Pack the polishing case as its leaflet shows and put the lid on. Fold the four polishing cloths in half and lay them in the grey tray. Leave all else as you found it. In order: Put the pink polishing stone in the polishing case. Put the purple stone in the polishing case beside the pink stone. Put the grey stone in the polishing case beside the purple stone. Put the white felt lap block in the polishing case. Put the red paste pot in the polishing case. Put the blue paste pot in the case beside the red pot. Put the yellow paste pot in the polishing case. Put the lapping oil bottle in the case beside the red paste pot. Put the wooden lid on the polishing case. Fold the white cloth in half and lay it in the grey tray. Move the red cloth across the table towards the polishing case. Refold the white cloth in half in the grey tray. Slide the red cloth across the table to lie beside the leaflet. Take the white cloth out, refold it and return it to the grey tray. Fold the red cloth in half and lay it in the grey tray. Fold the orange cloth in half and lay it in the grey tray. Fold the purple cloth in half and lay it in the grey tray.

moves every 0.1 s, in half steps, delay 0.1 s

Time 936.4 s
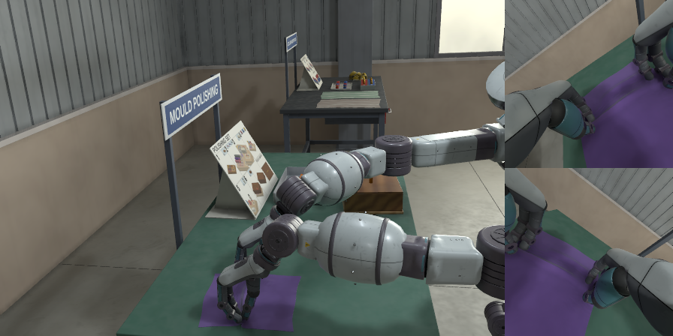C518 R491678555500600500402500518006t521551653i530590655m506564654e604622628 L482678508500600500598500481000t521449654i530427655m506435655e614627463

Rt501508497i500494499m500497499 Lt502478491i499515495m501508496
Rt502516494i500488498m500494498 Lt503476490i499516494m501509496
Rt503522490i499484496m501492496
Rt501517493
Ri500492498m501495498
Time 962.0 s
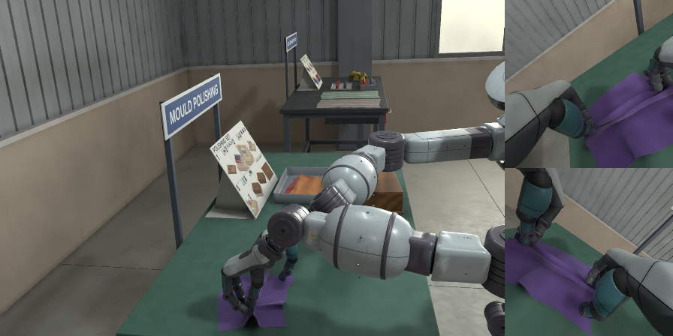C518 R502676551478597504404477518044t521526653i530590654m506590654e602623642 L485672507499600500598501481000t521452655i525435655m506440653e617625460

R517504490t500496500
R517502490
R516502491
R514502490
R515502489t500502500i500498500m500499500
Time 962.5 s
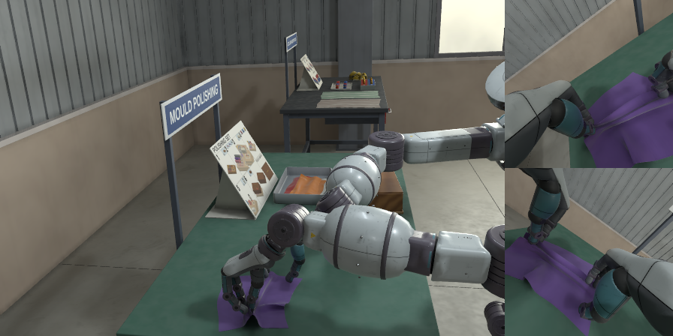C518 R506676548478597504404478518045t521525653i530590654m506590654e602623642 L485672507499600500598501481000t521452655i525435655m506440653e617625460

R515502489t500507499i500495499m500498499
R514502490t501512498i500493499m500496499
R510502492t500498500i500502500m500501500
R508500496t500494501i500505501m500502501
R505500496
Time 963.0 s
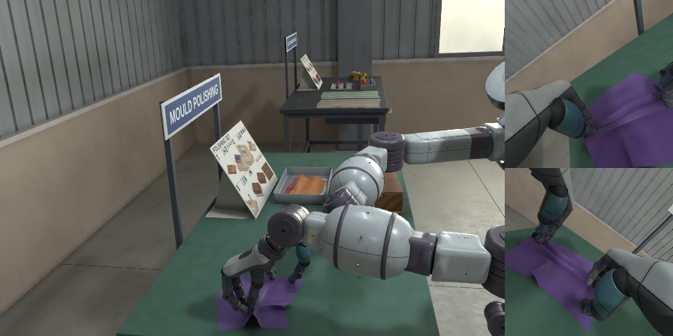C518 R509677546478597504404477518033t522533652i530585654m506588654e602623642 L485672507499600500598501481000t521452655i525435655m506440653e617625460

hold
Rt500497501
hold
Rt500496501
R500500500
R500496500
R499492502t500496500
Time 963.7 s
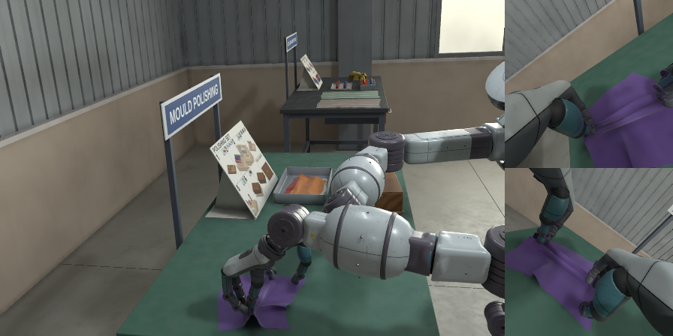C518 R510676546478597504404478518043t521527653i530590655m506590654e602623642 L485672507499600500598501481000t521452655i525435655m506440653e617625460

R496486502500500497500
R492482504498500496500t500501500
R484482506497500493500t500502500
R477486508497500490500
R472492512498500489500
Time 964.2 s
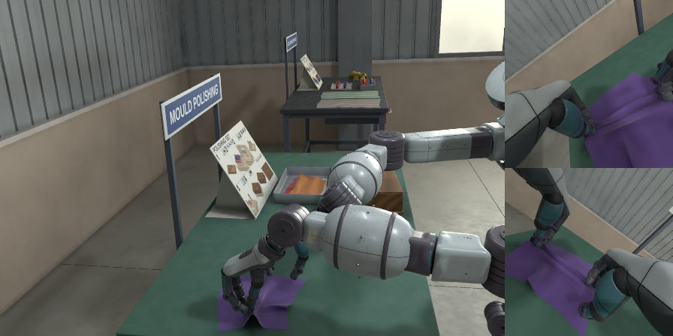C518 R508673547482598503404481519045t521525653i530590655m506590654e602622641 L485672507499600500598501481000t521452655i525435655m506440653e617625460

R472496512498500489500
R472498512498500489500
R470498511498500489500
R470498511498500489500
R471502509497500490500e503494478
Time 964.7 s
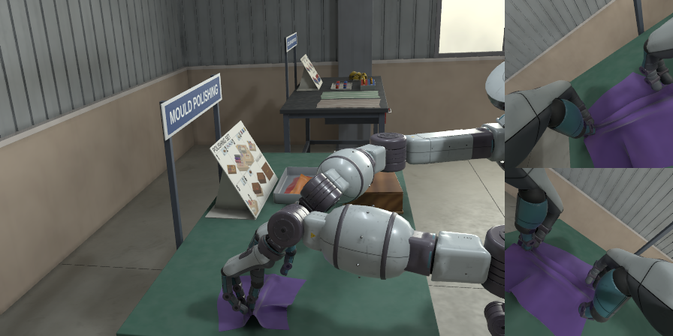C518 R501672549492600502402492519045t521525653i530590655m506590654e602622637 L485672507499600500598501481000t521452655i525435655m506440653e617625460

R473510510497500490500
R476514510499500492500
R484522506499500494500
R490522503500500497500
R495518504
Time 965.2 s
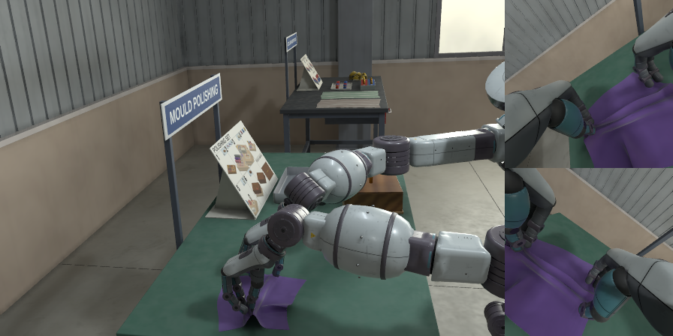C518 R496675551500600500402500519045t521525653i530590655m506590654e603623631 L485672507499600500598501481000t521452655i525435655m506440653e617625460

R499512502
R500506500
hold
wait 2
R500502500
R500504500
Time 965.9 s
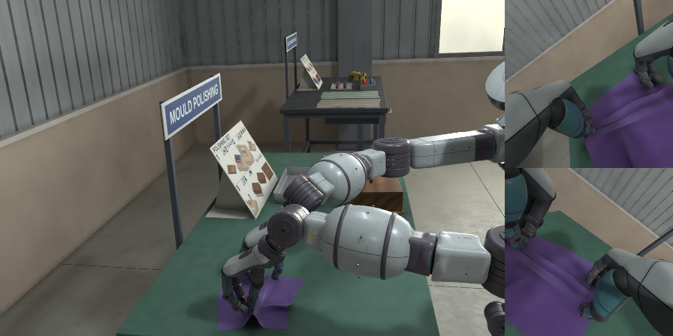C518 R496678552500600500402500519045t521525653i530590655m506590654e603624630 L485672507499600500598501481000t521452655i525435655m506440653e617625460

R500506500
R500506500
R500506500
R500506500
hold
